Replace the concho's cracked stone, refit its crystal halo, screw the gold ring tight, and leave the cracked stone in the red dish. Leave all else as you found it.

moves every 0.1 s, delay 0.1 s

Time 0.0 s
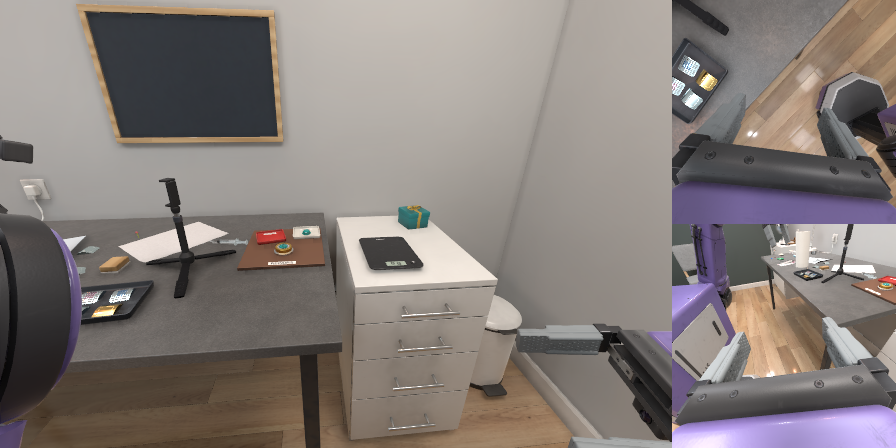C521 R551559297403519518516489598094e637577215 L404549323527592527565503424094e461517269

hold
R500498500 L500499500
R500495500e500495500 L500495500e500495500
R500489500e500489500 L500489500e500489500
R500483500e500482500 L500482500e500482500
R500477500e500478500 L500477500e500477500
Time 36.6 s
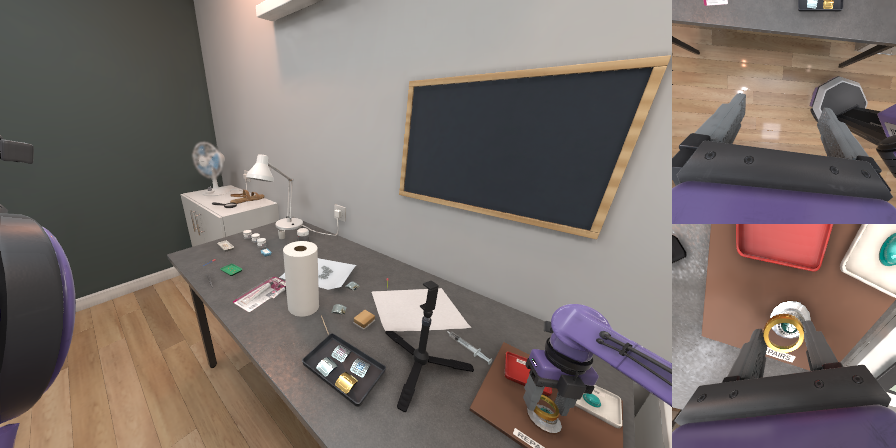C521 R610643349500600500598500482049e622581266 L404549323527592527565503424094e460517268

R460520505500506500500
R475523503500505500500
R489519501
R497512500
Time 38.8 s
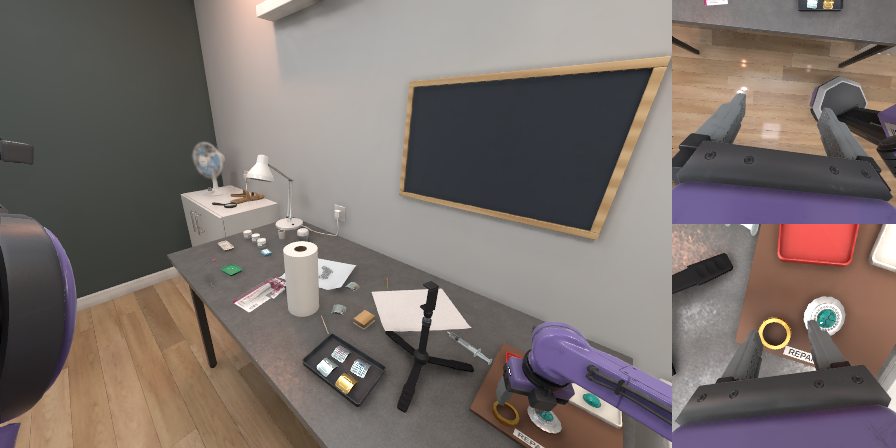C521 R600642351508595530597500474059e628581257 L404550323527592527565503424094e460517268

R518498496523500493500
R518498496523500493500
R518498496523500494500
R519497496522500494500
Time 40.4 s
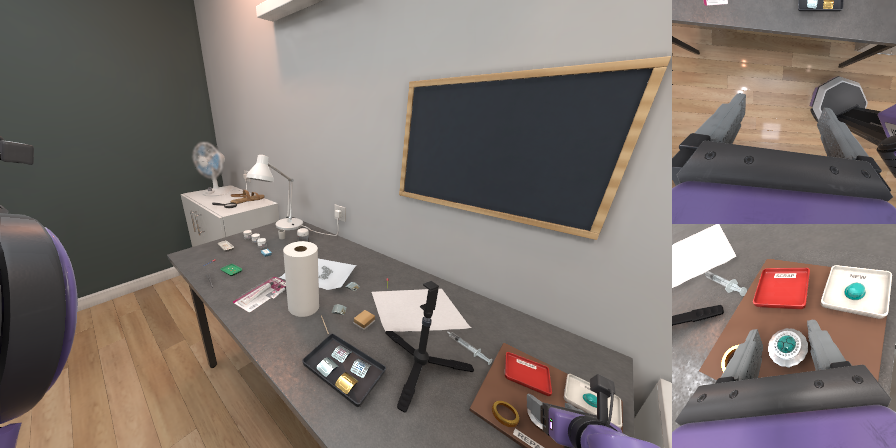C521 R615644350521558579597500474059e636587234 L404550323527592527565503424094e461517268

hold
hold
hold
R500500500500500500477
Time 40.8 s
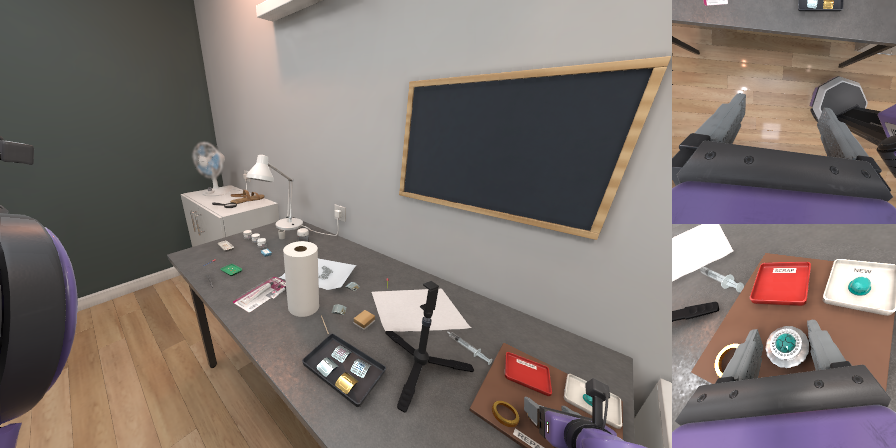C521 R615647351521558579597500474059e636588235 L404550323527592527565503424094e461517268

hold
hold
hold
R500499500e500503499
R500495500500500500495e500503498
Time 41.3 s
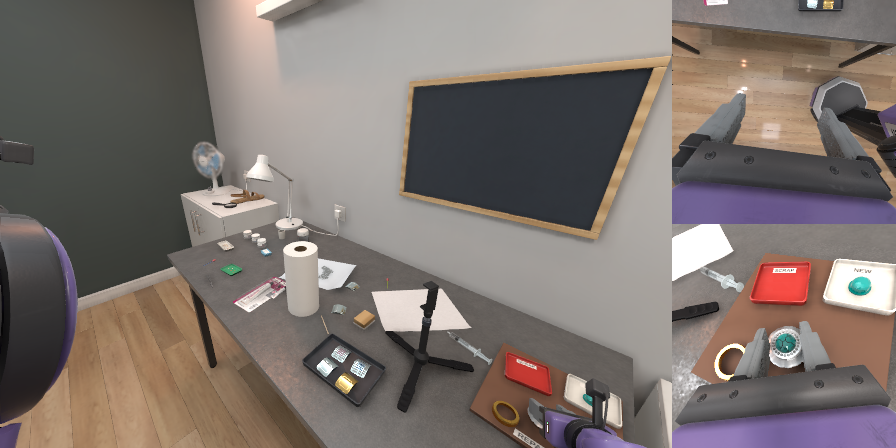C521 R615647351521558579597500474040e636588235 L404550323527592527565503424094e461517268

R500492500
R500488500
R500487500
R500489500
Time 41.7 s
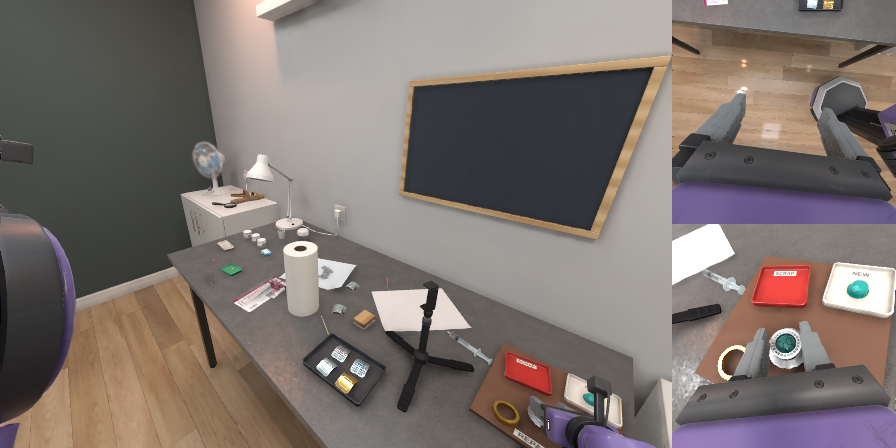C521 R615644351521558578597500474040e636588234 L404549323527592527565503424094e460517268

hold
hold
hold
R503500485500501500500
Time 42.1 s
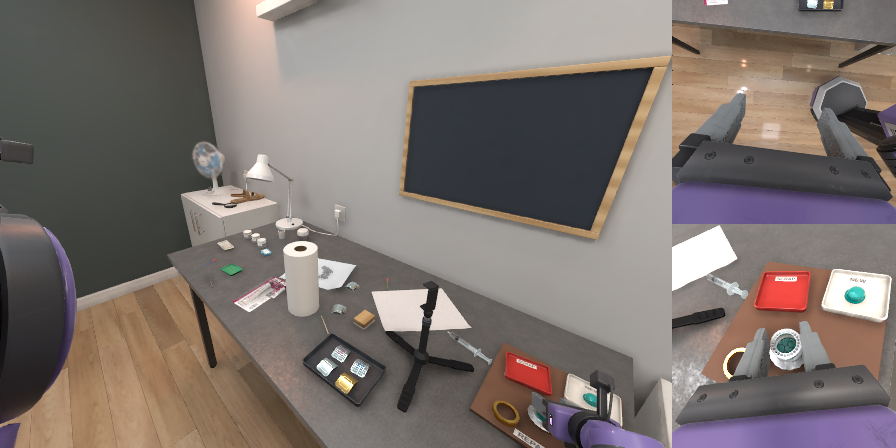C521 R615642351521558578597500474040e636587233 L404549323527592527565503424094e460517268

R506501470500502500500
R508504455500503500500
R508510451500503500500
R506518463500503500500
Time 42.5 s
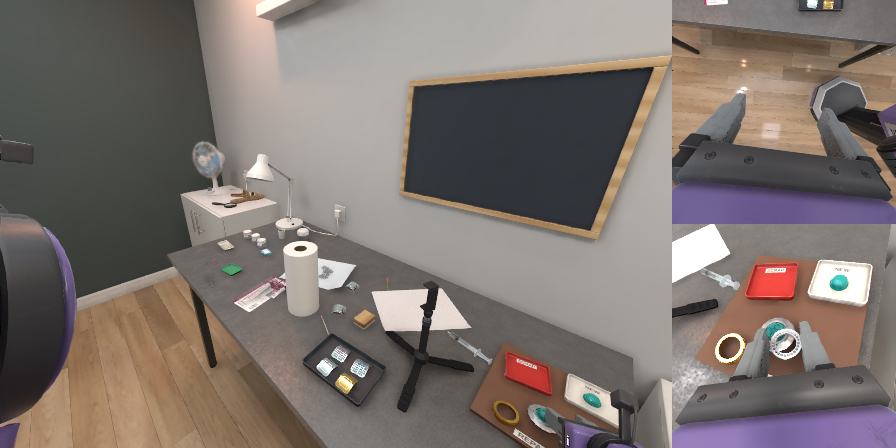C521 R617642340523558578596500472040e637587226 L404549323527592527565503424094e460517268

R503524479
R501521493
R500513499
R500505500
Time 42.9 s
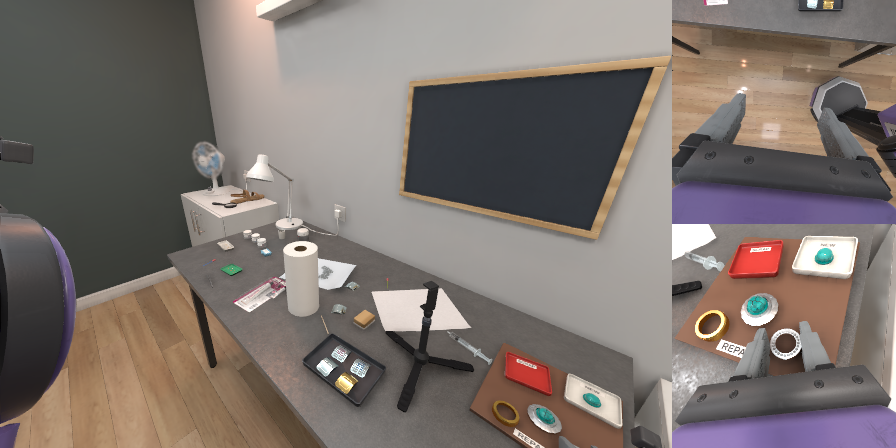C521 R619649332524558578595500470040e637587218 L404549323527592527565503424094e460517268

hold
hold
hold
R500500500500500500510
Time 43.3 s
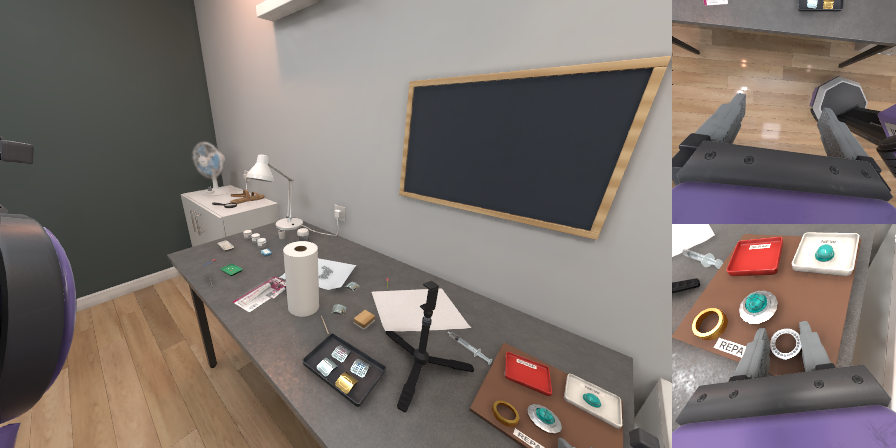C521 R619650333524558578595500470040e638587219 L404549323527592527565503424094e460517268

R500500500500500500507
hold
hold
R500499500
R500495500
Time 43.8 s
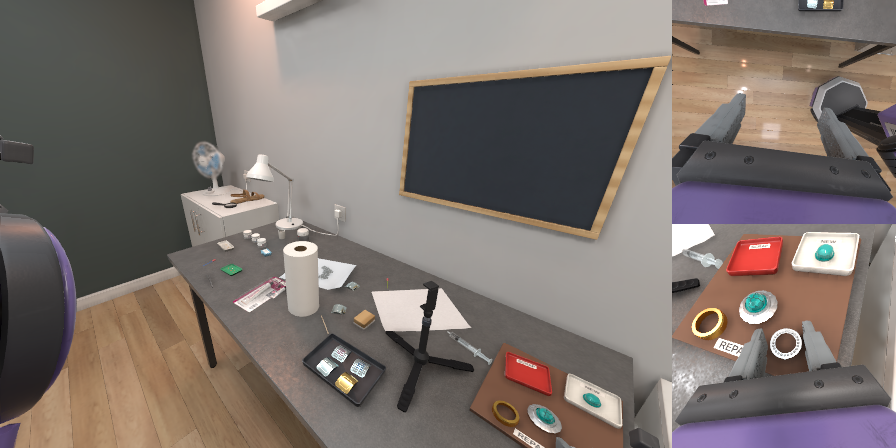C521 R619650333524558578595500470047e637587219 L404549323527592527565503424094e460517268

R500489501
R499478504
R498470509500499500500
R494475523500498500500
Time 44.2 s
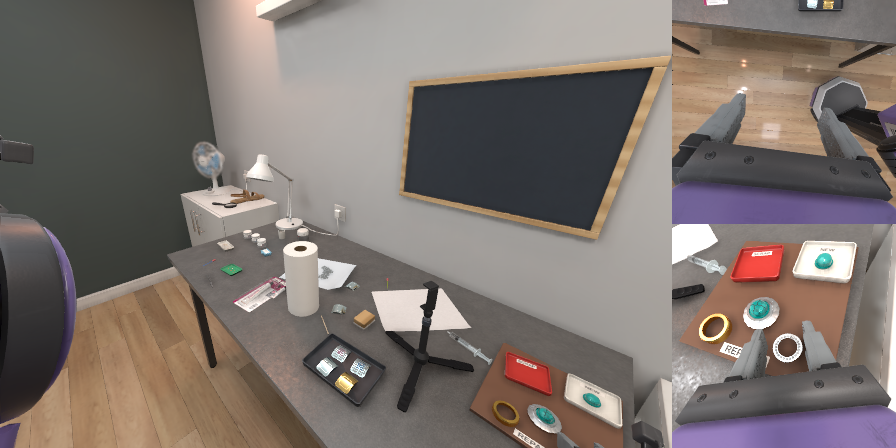C521 R618645333524558578595500470047e637587218 L404549323527592527565503424094e460517268

R491487536500497500500
R489497540500497500500
R491502534
R495501521500499500500
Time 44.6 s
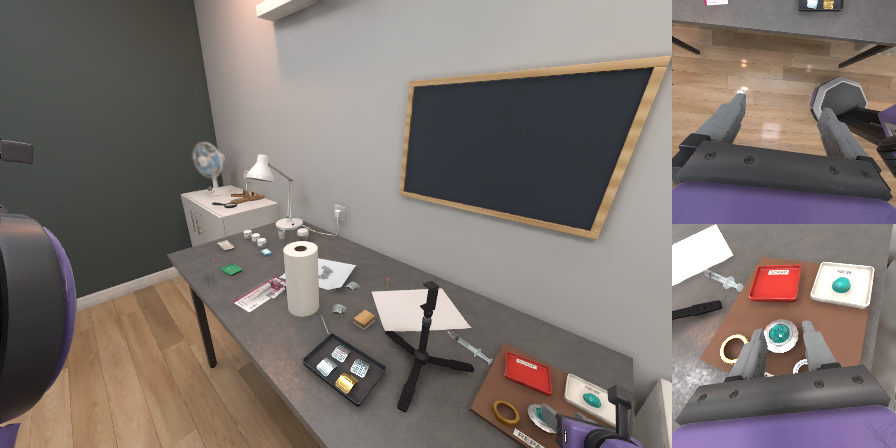C521 R615641345522558578596500473047e637586226 L404550323527592527565503424094e460517268

R498500509500499500500
hold
R500500499
hold
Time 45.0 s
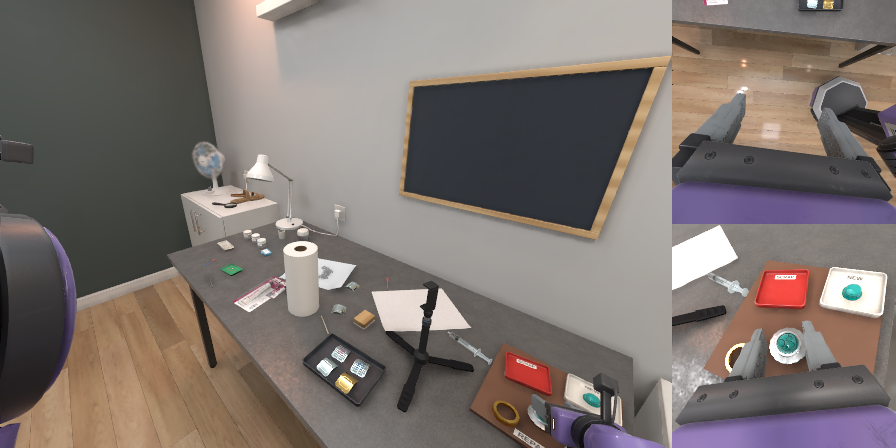C521 R614641348521558578597500474047e637586232 L404549323527592527565503424094e461517268

hold
hold
R501506504
R502513507
R502516508e498508509
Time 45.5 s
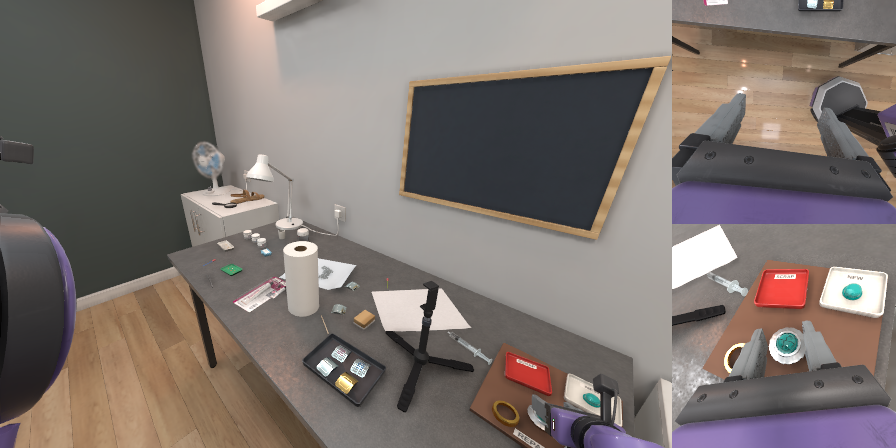C521 R615642349521558578597500474047e637587232 L404549323527592527565503424094e461517268

R502514505
R501509502
hold
hold
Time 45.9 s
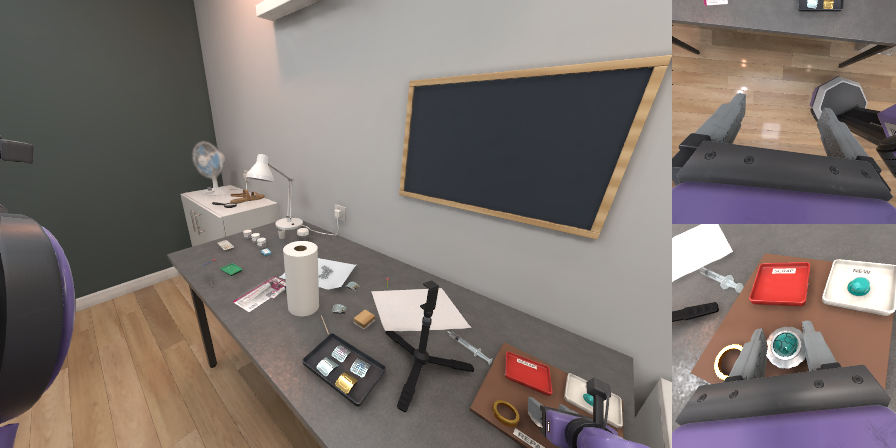C521 R615646351521558578597500474047e636589234 L404549323527592527565503424094e460517268

hold
R500500500500500500474
hold
hold
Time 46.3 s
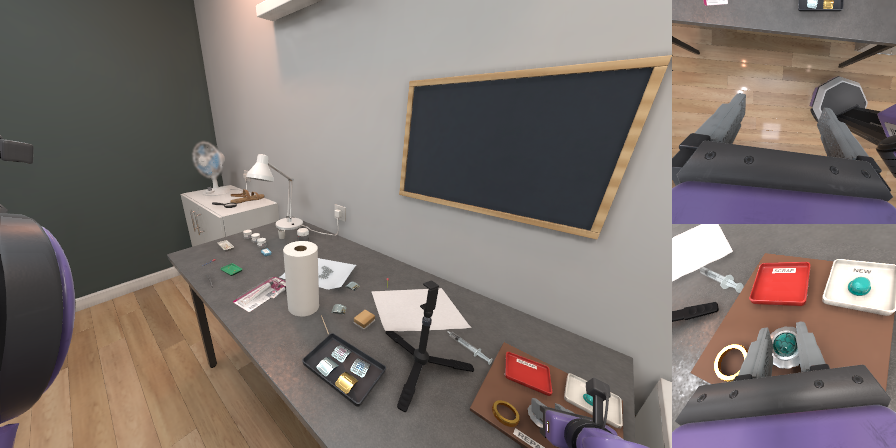C521 R615646351521558578597500474025e636589234 L404549323527592527565503424094e460517268

hold
R500499500
R500496500
R500492502
R503488511
R507486523
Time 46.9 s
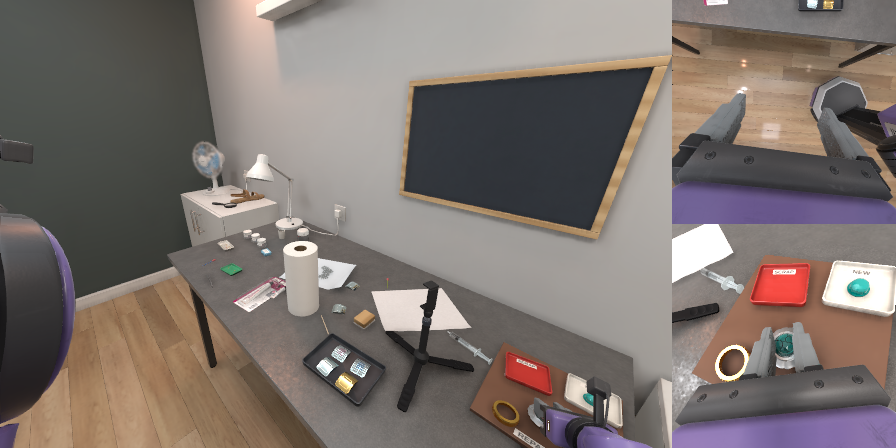C521 R615645351521558578597500474025e636588234 L404549323527592527565503424094e460517268

R513489539
R517495551
R519500556500499500500
R518505554e483504543
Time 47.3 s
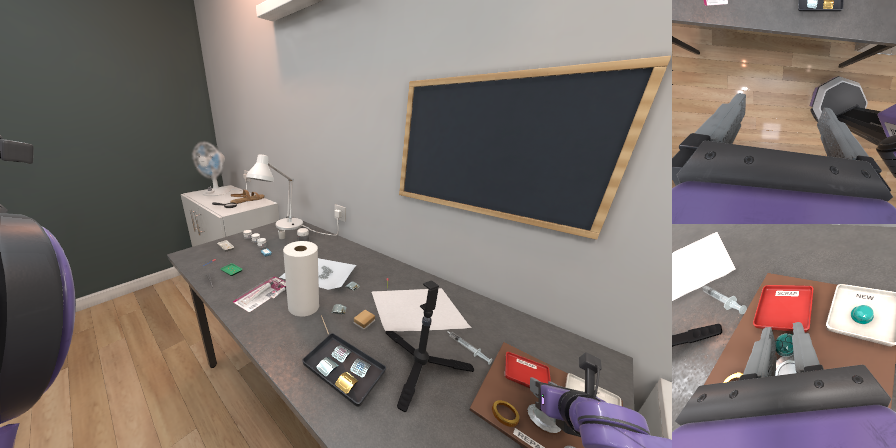C521 R619642362521559578597500474025e634587243 L404549323527592527565503424094e460517268

R514511540
R508518523
R504516510
R502511503
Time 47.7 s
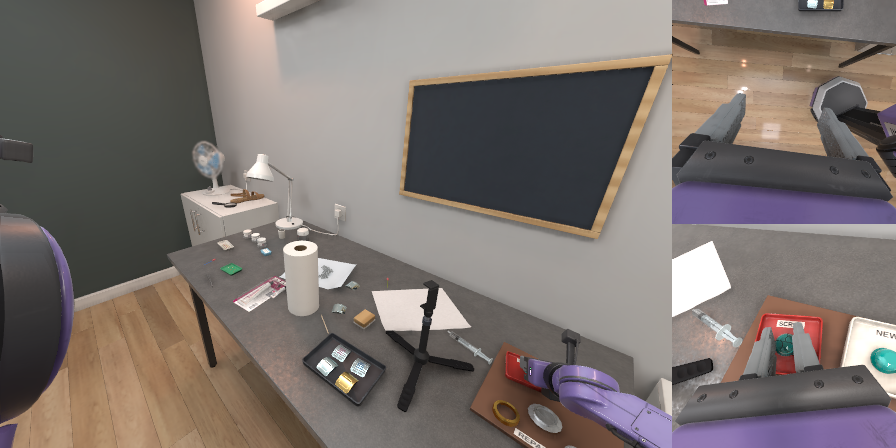C521 R623645378520559578597500475025e628589255 L404549323527592527565503424094e460517268

R501505500
hold
hold
hold
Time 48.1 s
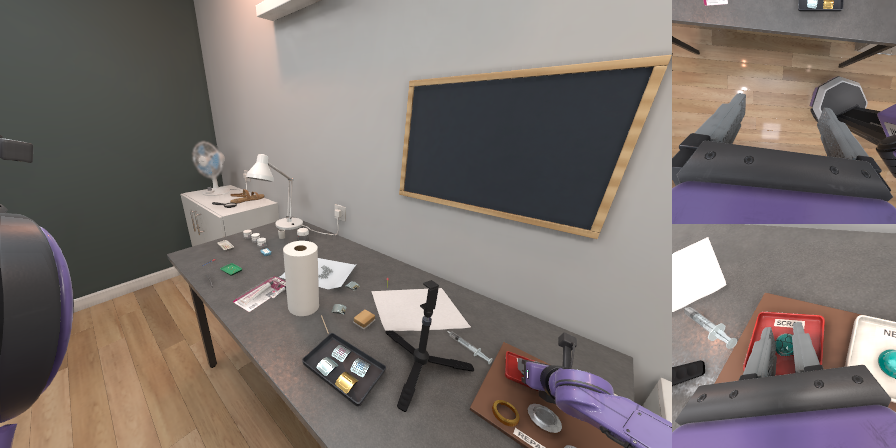C521 R624648379520558579597500475025e628590257 L404549323527592527565503424094e460517268

R500500500500500500519
hold
hold
hold
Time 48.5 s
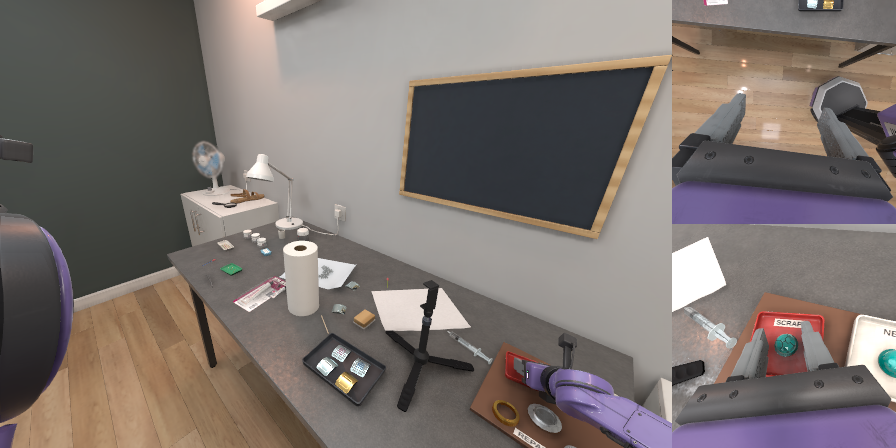C521 R624648379520558579597500475044e628590257 L404549323527592527565503424094e460517268

R500499500
R500494500
R501488499
R508481493500501500500
R517479485500502499500
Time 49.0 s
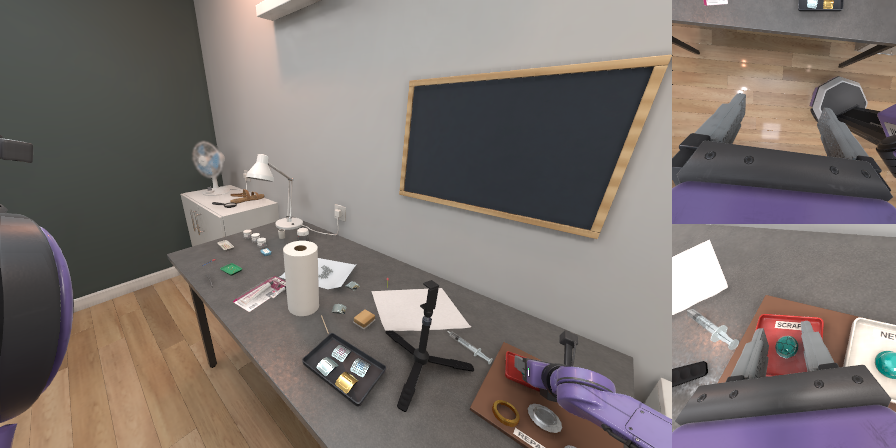C521 R624645378520558579597500475044e628589256 L404549323527592527565503424094e460517268

R530486475501504499500
R540495467501505499500
R546501463501506500500e513502463
R545502463501505500500
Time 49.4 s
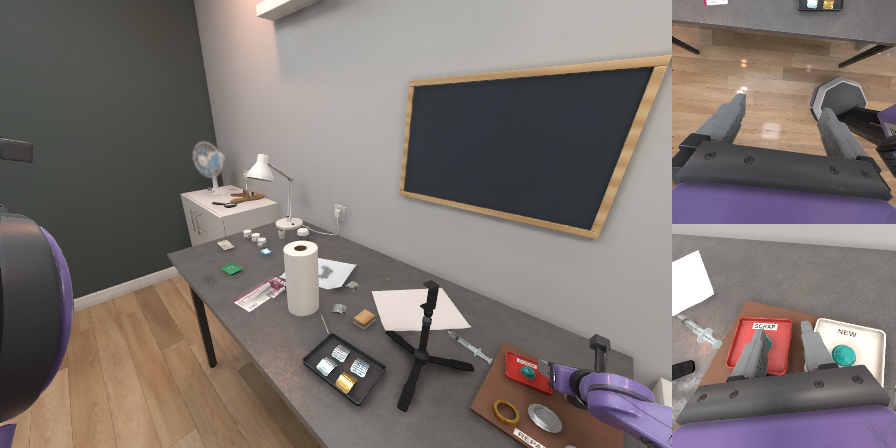C521 R635641370525557578595500470044e632587249 L404549323527592527565503424094e460517268

R538502468501505500500
R529502476
R517501486500502500500
R508501494500501500500
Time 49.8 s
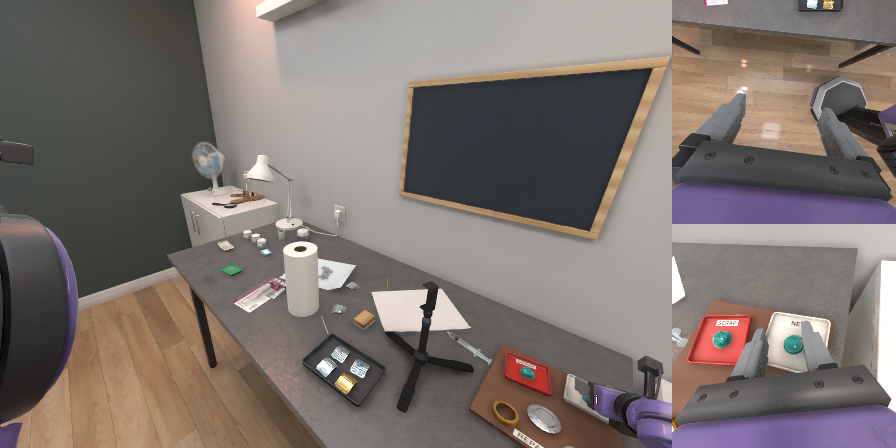C521 R648642360529557577594500465044e636587237 L404550323527592527565503424094e461517268

hold
R500500500
hold
hold
hold
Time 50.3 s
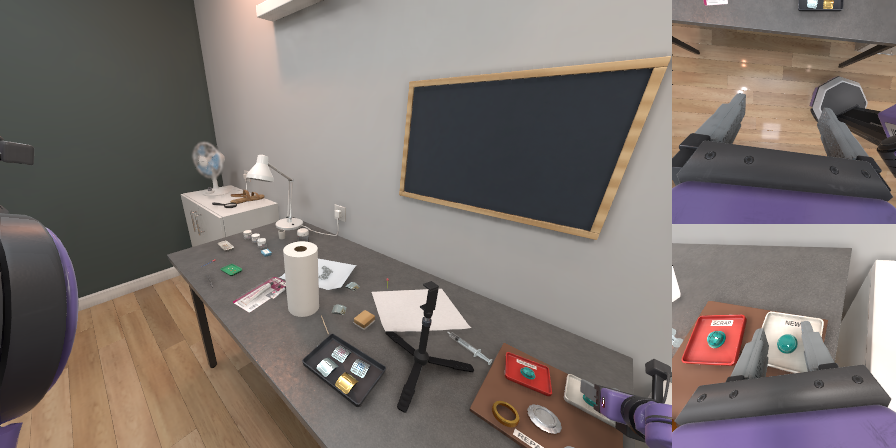C521 R649642359529557577594500465044e636587236 L404550323527592527565503424094e461517268

R501507504
R503513507
R503517507
R502514505
R501509502
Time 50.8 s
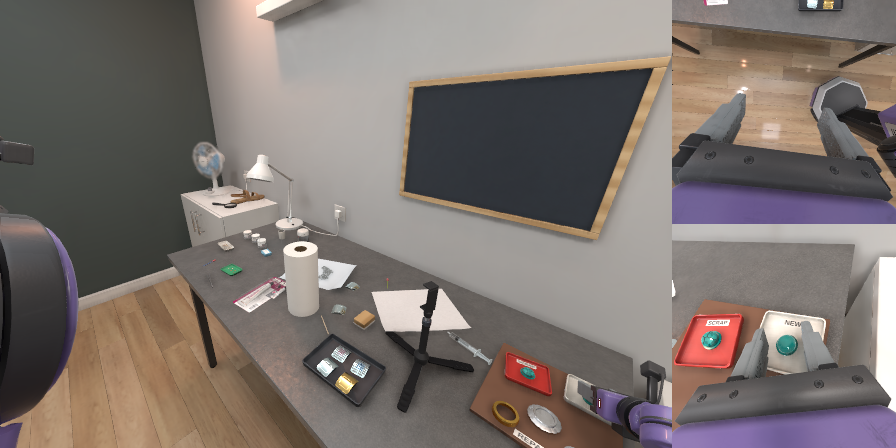C521 R650646361529557577594500465044e635588238 L404550323527592527565503424094e461517268

hold
hold
hold
R500500500500500500477
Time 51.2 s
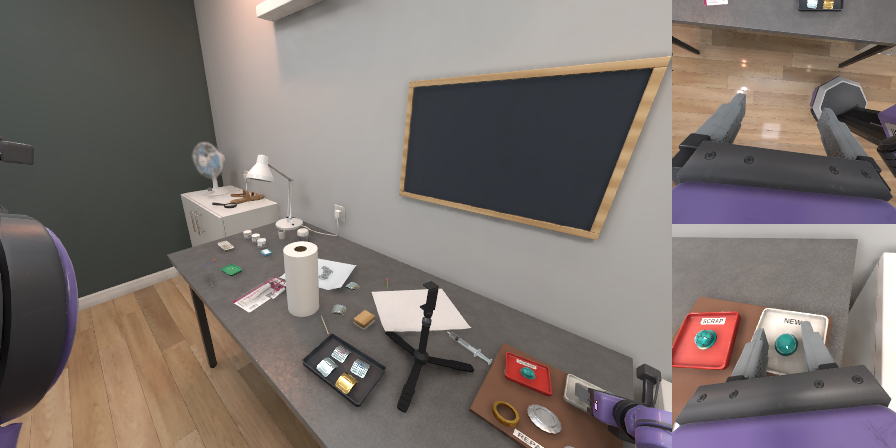C521 R650648361529557577594500465044e635589240 L404550323527592527565503424094e461517268

hold
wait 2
R500499500
R500496500
R499491500
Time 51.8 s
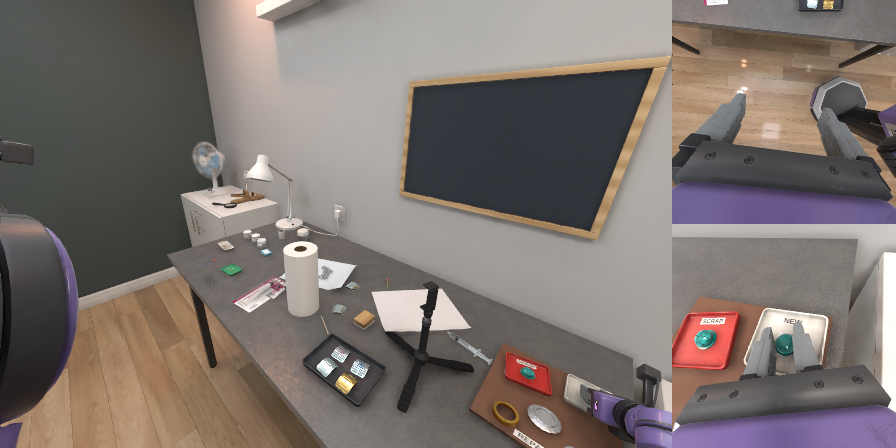C521 R650648361529557577594500465025e635589240 L404550323527592527565503424094e461517268

R493485498
R484481496500499500500
R470485492500498500500
R458493488500496500500
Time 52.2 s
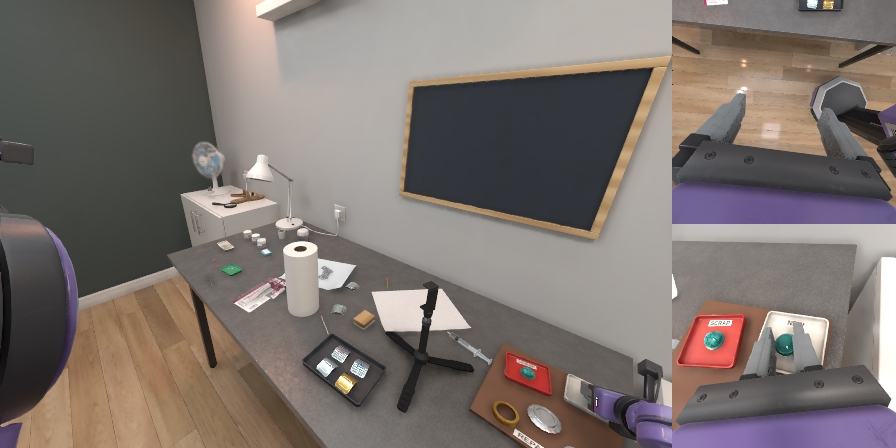C521 R648644360529557577594500465025e635588238 L404550323527592527565503424094e460517268

R449499486500496500500
R446501485500496500500
R447502485500496500500
R451502486500496500500e500506496
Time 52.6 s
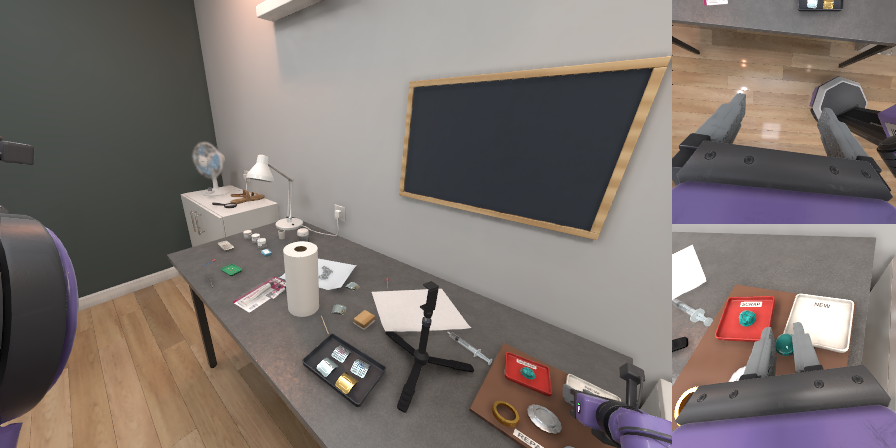C521 R632642356526557578595500469025e636587234 L404550323527592527565503424094e461517268

R461502489500496500500e500505498
R471502492
R483500496
hold
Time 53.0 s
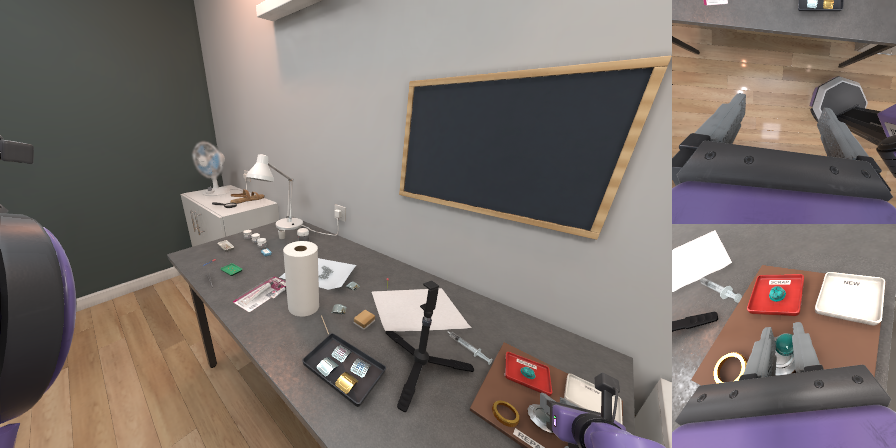C521 R617643351522556579596500473025e636588233 L404549323527592527565503424094e460517268

hold
hold
R500503500
R500506500
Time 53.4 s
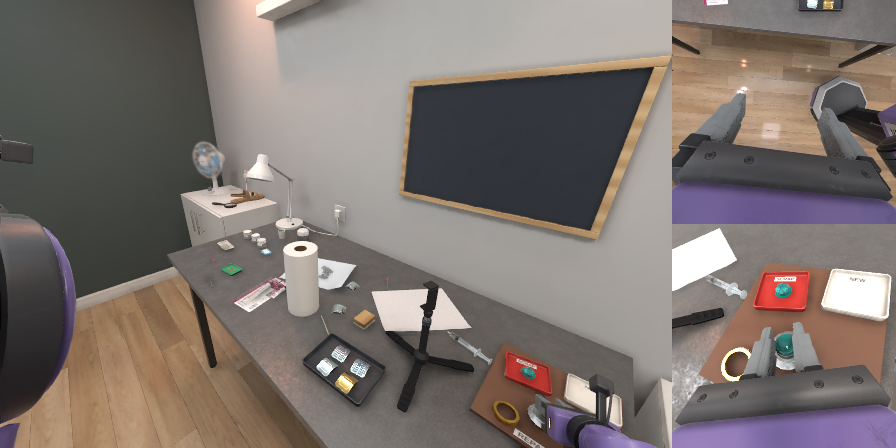C521 R615643351522556580596500473025e636588233 L404549323527592527565503424094e460517268

R500508500
R500507500
R500505500
R500504500
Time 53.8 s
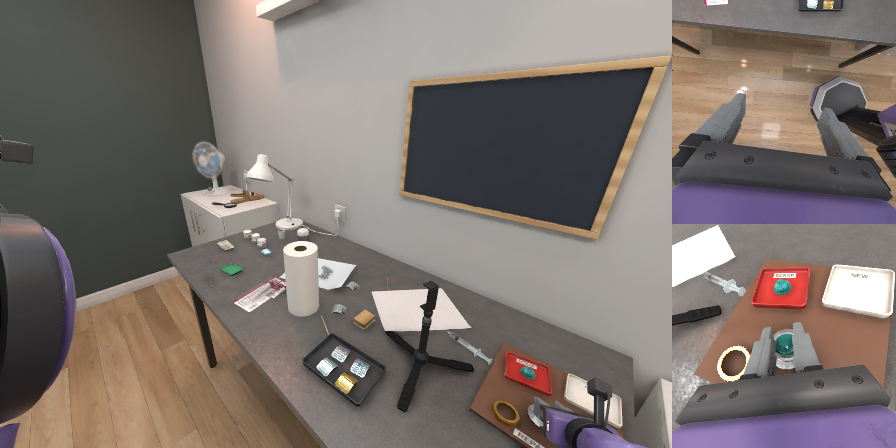C521 R615645351522556580596500474025e636588234 L404549323527592527565503424094e460517268

R500504500
hold
R500502500
hold
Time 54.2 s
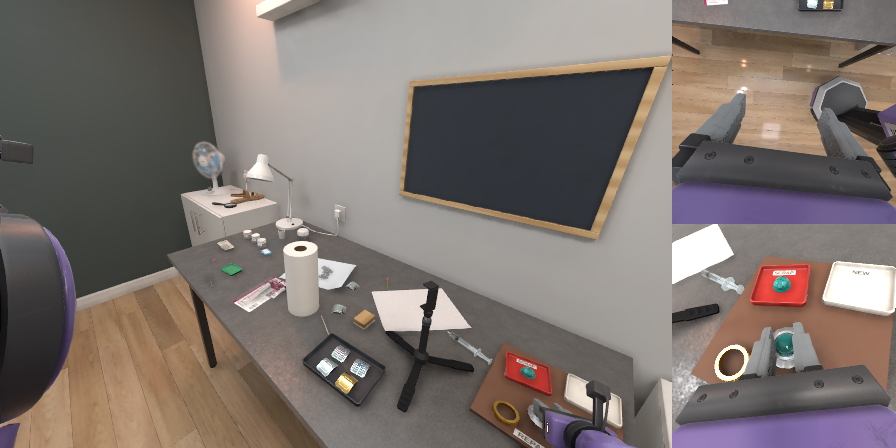C521 R615646351522556580596500473025e636589234 L404549323527592527565503424094e460517268

hold
R500500500500500500530
hold
hold
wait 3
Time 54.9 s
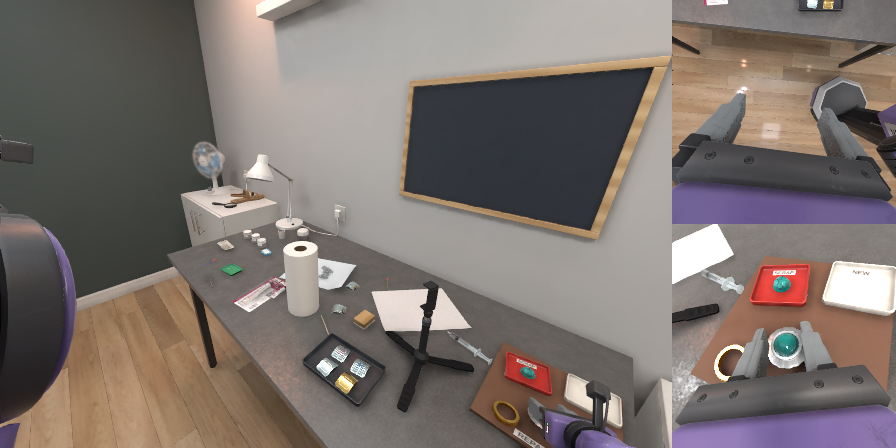C521 R615646351522556580596500473055e636589234 L404549323527592527565503424094e460517268

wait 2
R500496500
R500490500
R501486493499500500500
R502487481499501501500
